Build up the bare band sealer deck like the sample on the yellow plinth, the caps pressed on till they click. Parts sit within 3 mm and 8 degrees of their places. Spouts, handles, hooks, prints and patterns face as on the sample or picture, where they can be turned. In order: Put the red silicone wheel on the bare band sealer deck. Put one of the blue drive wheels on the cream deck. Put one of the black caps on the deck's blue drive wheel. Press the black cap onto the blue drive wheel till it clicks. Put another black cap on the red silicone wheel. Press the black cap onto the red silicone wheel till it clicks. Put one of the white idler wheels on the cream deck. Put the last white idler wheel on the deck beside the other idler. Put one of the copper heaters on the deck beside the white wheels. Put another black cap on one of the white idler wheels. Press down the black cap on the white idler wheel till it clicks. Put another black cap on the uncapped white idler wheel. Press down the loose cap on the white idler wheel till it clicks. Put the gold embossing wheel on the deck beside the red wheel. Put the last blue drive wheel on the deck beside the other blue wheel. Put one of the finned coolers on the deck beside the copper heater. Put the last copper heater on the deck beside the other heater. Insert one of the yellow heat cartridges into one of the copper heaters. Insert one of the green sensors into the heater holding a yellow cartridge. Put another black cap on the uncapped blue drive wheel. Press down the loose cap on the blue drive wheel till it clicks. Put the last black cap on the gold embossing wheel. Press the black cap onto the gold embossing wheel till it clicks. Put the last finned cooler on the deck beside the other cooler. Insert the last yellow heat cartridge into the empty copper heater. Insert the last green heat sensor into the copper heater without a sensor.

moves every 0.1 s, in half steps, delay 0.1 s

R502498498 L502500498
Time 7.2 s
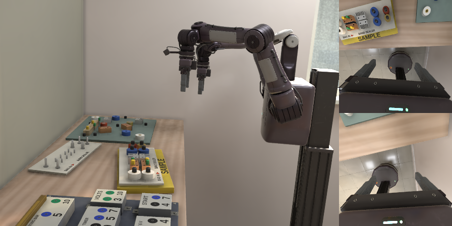C513 R547582746500600500515500599110e620514768 L521564653500600500515500599110e589505616

B500499502
B500497507
B500493515
B501489522
B501486529
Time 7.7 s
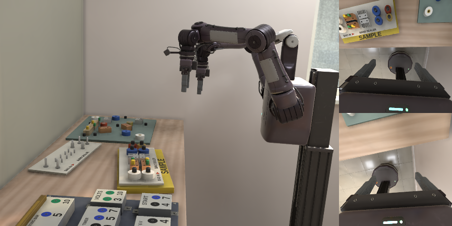C513 R545581744500600500512500599110e618514769 L522564651500600500512500599110e590505617

B501483535
B501480542
B501478548
B502475554
B502473559
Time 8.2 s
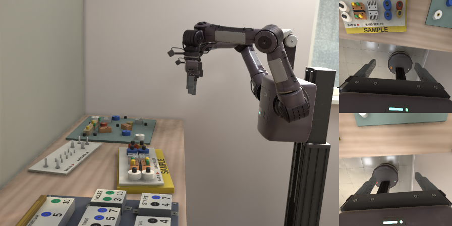C513 R535582738500600500497500600110e604514773 L527564642500600500497500600110e599505619

B503470564
B503468569
B503466573
B503465576
B504464578
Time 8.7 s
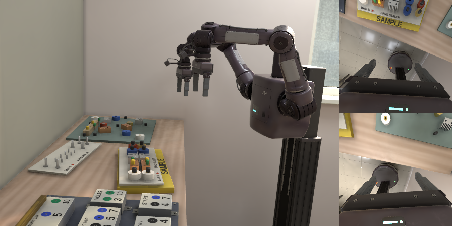C513 R520582724500600500471500596110e579514776 L538564629500600500471500596110e613505625

B504463580
B504462582
B503462582
B504462582
B504462582
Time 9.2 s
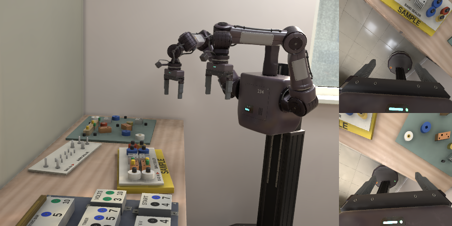C513 R509582702500600500443500582110e549514770 L554564617500600500443500582110e627505636

B504462581
B503463579
B503464577
B503466574
B503468570
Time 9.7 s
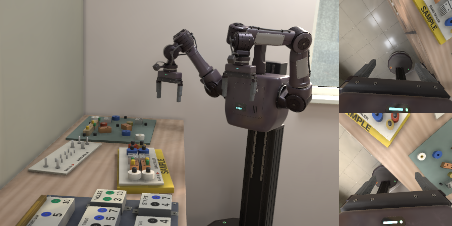C513 R504582679500600500421500561110e522514755 L573564612500600500421500561110e637505652

B503470566
B502471561
B502474556
B502477550
B501479544
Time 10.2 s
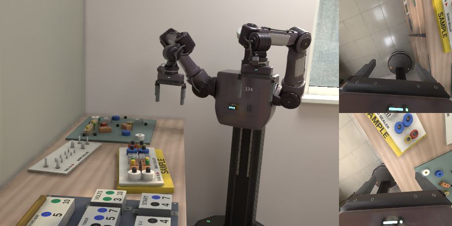C513 R506582661500600500408500540110e504514738 L589564612500600500409500540110e642505666

B501482538
B501486531
B501489524
L504500502 B500492517
B500495510
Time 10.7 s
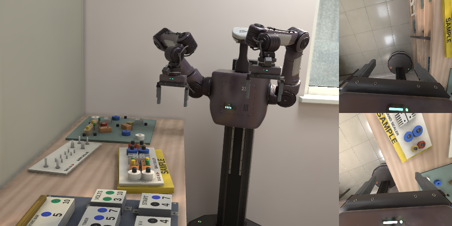C513 R508582651500600500404500529110e497514727 L597564613500600500404500529110e642505675

hold
hold
hold
hold
hold
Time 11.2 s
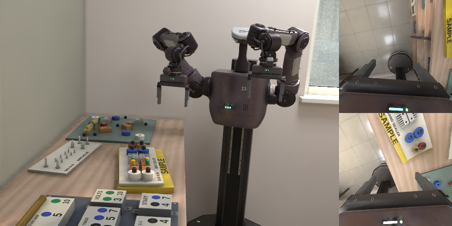C513 R509582650500600500404500528110e496514725 L598564613500600500404500528110e642505676

R496508508500500500460e500498504
R491520515500498500460e497500514
R480538527500494500460e485508525
R466554540500488500460e476512536
R457562553500480500463e469520544
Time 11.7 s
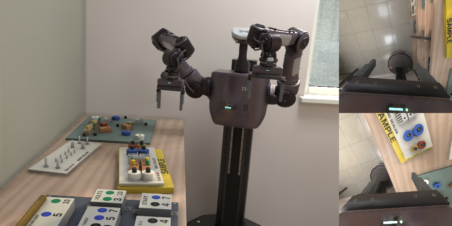C513 R505588654500600500403500524083e494514729 L598564613500600500404500528110e642505676

R451564559500472500500
R446560563500466500500e469528554
R442554568500464502500e482520559
R442546570500464502500e486520561
R442542572500466502500e497510558
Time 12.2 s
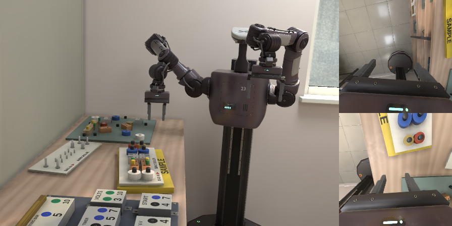C513 R490605671500600500400500495053e486521745 L598564613500600500404500528110e642505676

R438538574500466500500e505508558
R436532576500464500500e505512558
R435526578500464502500
R435522578500466502500
R433518578502466502500
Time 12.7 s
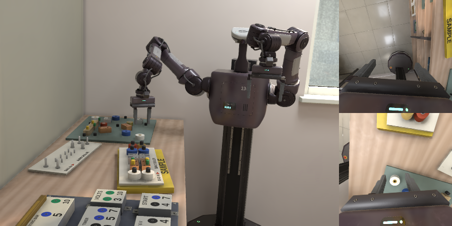C513 R472615691501600499407500462053e486525762 L598564613500600500404500528110e642505676

R431512580502464502500
R433508580500464502500
R433506580500464502500
R431502580500464502500e511504521
R433500578500464502500e503512520
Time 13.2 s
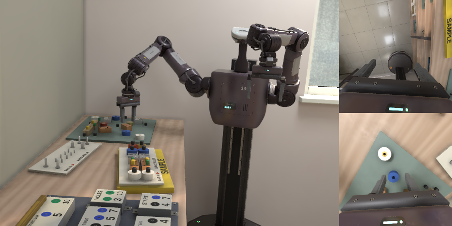C513 R453618713500600499425500434053e493524773 L598564613500600500404500528110e642505676

R433500578500466502500
R433498578502466502500e500502502
R435498578502464502500e492508500
R435500578500464502500
R433502578500466500500
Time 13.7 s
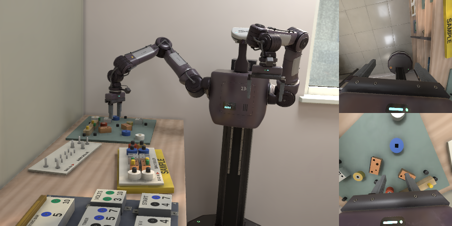C513 R433618734500600500451500413053e493526776 L598564613500600500404500528110e642505676

R432504576500468500500
R440514570500474502500
R451524559500484502500
R470526538
R489522517500498502500
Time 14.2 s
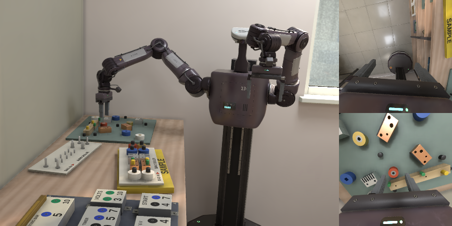C513 R417623753501600500472500404053e489528772 L598564613500600500404500528110e642505676

R498512506
hold
hold
hold
hold
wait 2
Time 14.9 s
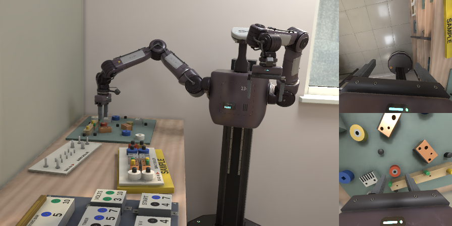C513 R416625754500600500472500404053e487529772 L598564613500600500404500528110e642505676

R504496502
hold
hold
hold
R506508502
R510520501
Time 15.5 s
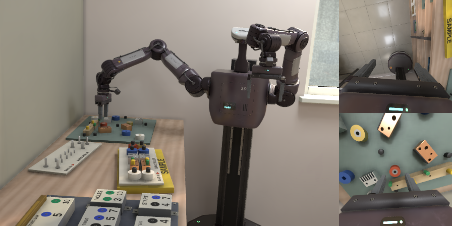C513 R416625754500600500472500404053e488529772 L598564613500600500404500528110e642505676

R508534502
R506544502
R504538502
R502526502
R502512502500500500500
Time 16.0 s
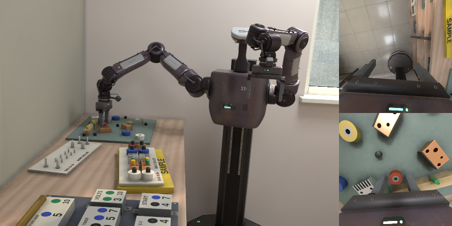C513 R417635754500600500472500404053e486533774 L598564613500600500404500528110e642505676

hold
hold
R502498502500500500496
hold
hold
hold
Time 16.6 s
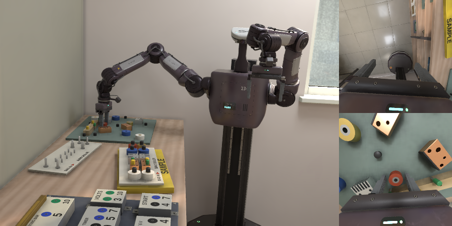C513 R417636754500600500472500404052e485534773 L598564613500600500404500528110e642505676

R502498500500500500496
hold
R502498502500500500496
hold
R504498502500500500496
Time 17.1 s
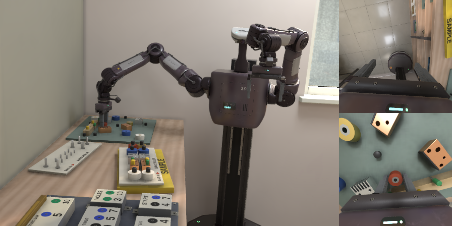C513 R417636754500600500472500404041e485534773 L598564613500600500404500528110e642505676

hold
R502498502500500500496
hold
hold
hold
R502486502500500502496
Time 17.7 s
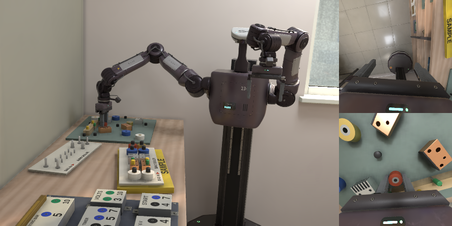C513 R417636754501600500472500404036e485534773 L598564613500600500404500528110e642505676

R502472502
R502456500
R502442498
R501436488500496500500
R498438470500492498500
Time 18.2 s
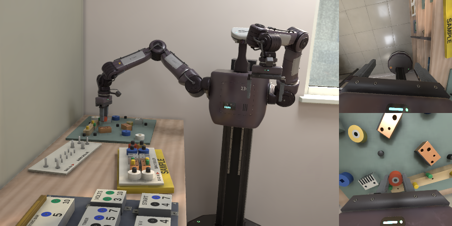C513 R417626753500600500473500404036e487530773 L598564613500600500404500528110e642505676

R491452442500484498500
R485468417500476500500
R484484403500472500500
R484492401498470500500
R484496403498470500500
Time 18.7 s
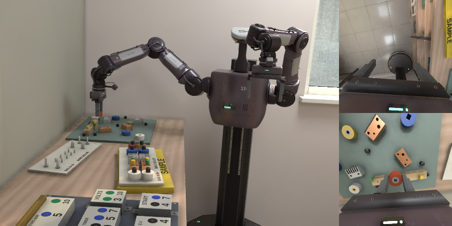C513 R413617733501600501492501400036e485526761 L598564613500600500404500528110e642505675

R484496403498470502500
R484498401498470502500
R484498401498470500500
R484496403500470500500
R482496401500470502500
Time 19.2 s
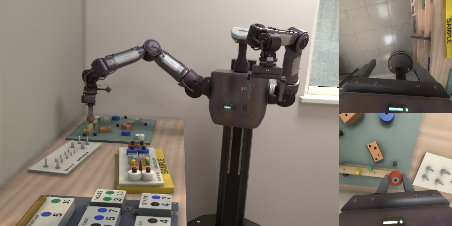C513 R408617705501600500521500402036e479529741 L598564613500600500404500528110e643505676

R484500401498470502500
R484506405498470500500
R485514415498476500500
R490522428498482502500
R495522458498490502500
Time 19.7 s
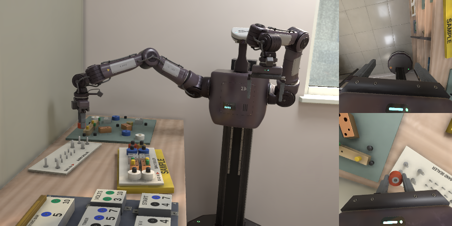C513 R403620679501600500546500411036e478537717 L598564613500600500404500528110e643505676

R499518484
R500508498
R502500502
hold
hold
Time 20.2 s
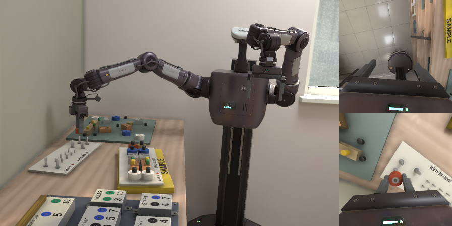C513 R402624675500600500549500413036e477542713 L598564613500600500404500528110e643505676

R502510502
R502520502
R502518502
R502510502
R504506502
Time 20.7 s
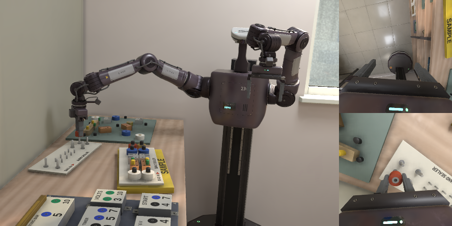C513 R402628674500600500548500413036e476543713 L598564613500600500404500528110e643505676

R504504502
R504504502
hold
hold
hold
hold
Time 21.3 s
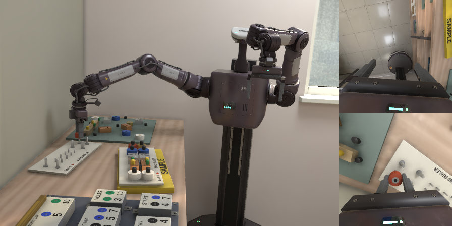C513 R402629675500600500548500412036e476544713 L598564613500600500404500528110e643505676

hold
hold
R504496502
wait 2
R504502502
R504510502
R504520502
R504524502
R504520502
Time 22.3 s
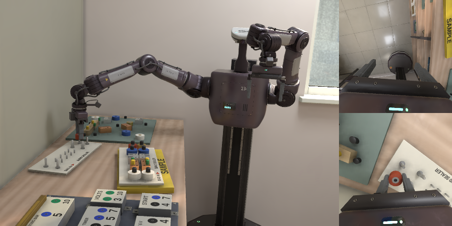C513 R402632675500600500548500413036e475545713 L598564613500600500404500528110e643505676

R504516502500500500511
R504508502
hold
hold
hold
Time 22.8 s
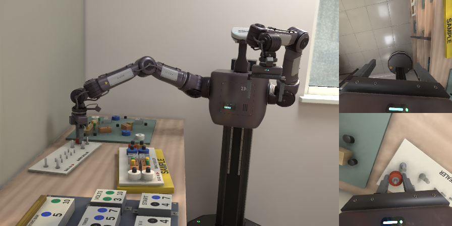C513 R402636675500600500548500413036e475547713 L598564613500600500404500528110e643505676

hold
hold
hold
R504484502
R504470502
R504452502
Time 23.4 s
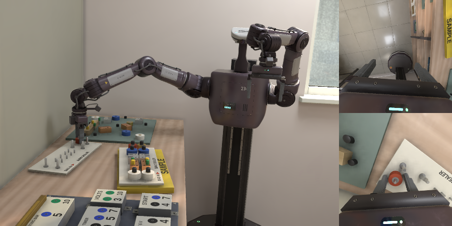C513 R402635675500600500548500413047e475546713 L598564613500600500404500528110e643505676

R504440508500500500514
R506436532500498500500
R508442560
R509458586500496500500
R510476602500494500500
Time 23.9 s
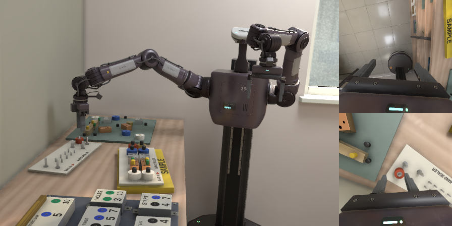C513 R403620681500600500549500413057e478537718 L598564613500600500404500528110e643505676

R513490609500494500500
R517496609500492500500
R518498607502492500500e508482570
R518498607502494500500
R520498607502494500500
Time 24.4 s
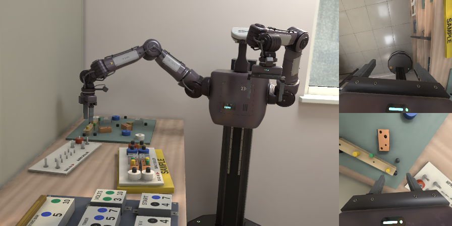C513 R406617710500600499555499416061e480527739 L598564613500600500404500528110e642505676

R520498607500492500500
R522496607500492500500
R524498607502494500500
R524498607502494500500
R526496607500492500500
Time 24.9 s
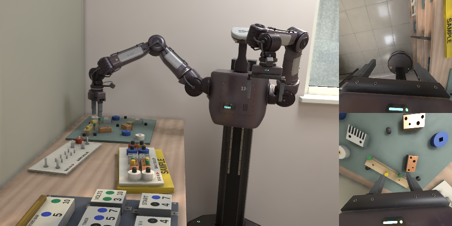C513 R411618739500600500560500420061e486522756 L598564613500600500404500528110e642505676

R528496604500492500500
R530498604500494500500
R530498604500494500500
R530498604500494500500
R532502604502492500500
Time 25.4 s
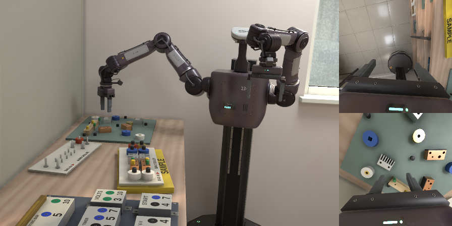C513 R418617768500600499565499424061e495519767 L598564613500600500404500528110e642505676

R534506602502492500500
R534514592
R529522578500498502500
R519526551
R509524523
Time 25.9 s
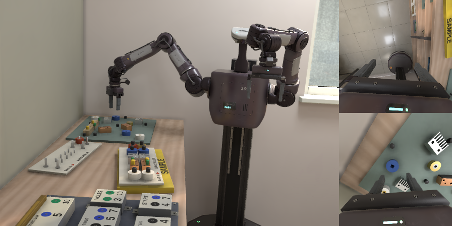C513 R426621794500600500569500428061e499519774 L598564613500600500404500528110e642505675

R504514508
hold
hold
hold
hold
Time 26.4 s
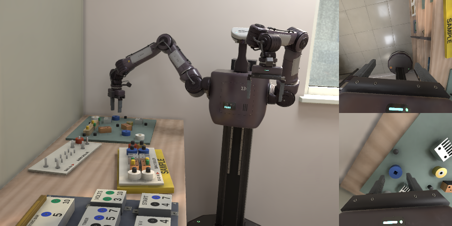C513 R427624797500600500569500428061e499521776 L598564613500600500404500528110e642505675

hold
R500500500
hold
hold
hold
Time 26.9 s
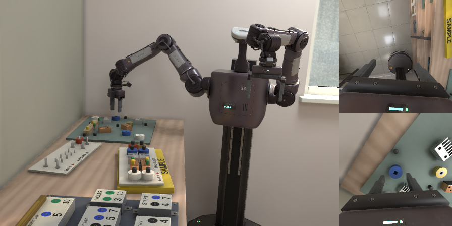C513 R427625797500600500569500428061e499521776 L598564613500600500404500528110e642505675

R502510502
R502524500
R502538500
R502544502
R502538500
